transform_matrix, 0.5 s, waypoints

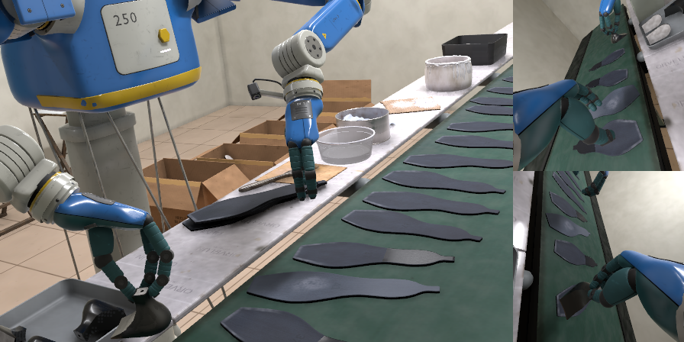R 568 -388 120, 35 -8 -93, 58 80 15, 5, tips 16 35 124, 21 49 122, 4 62 125. L 529 -25 125, 1 -1 -100, -66 75 -1, 54, tips 15 -14 125, 21 -83 125, 4 -82 125. Base. Camera 1179 -757 479, -68 66 -31, 72 68 -13
right matrix: -0.736 0.579 0.350 0.568 0.592 0.802 -0.082 -0.388 -0.328 0.147 -0.933 0.120; gripper: 0.005; thumb: 0.016 0.035 0.124; index: 0.021 0.049 0.122; middle: 0.004 0.062 0.125
left matrix: -0.748 -0.664 0.010 0.529 -0.664 0.748 -0.007 -0.025 -0.003 -0.012 -1.000 0.125; gripper: 0.054; thumb: 0.015 -0.014 0.125; index: 0.021 -0.083 0.125; middle: 0.004 -0.082 0.125
base: 0.000 0.000 0.000

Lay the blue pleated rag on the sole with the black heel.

right matrix: -0.724 0.602 0.335 0.591 0.600 0.791 -0.125 -0.290 -0.340 0.111 -0.934 0.119; gripper: 0.000; thumb: 0.013 0.051 0.118; index: 0.021 0.048 0.122; middle: 0.005 0.046 0.118
left matrix: -0.551 -0.835 0.006 0.472 -0.835 0.551 -0.006 0.095 0.002 -0.009 -1.000 0.132; gripper: 0.041; thumb: 0.015 -0.019 0.124; index: 0.021 -0.075 0.125; middle: 0.004 -0.077 0.125
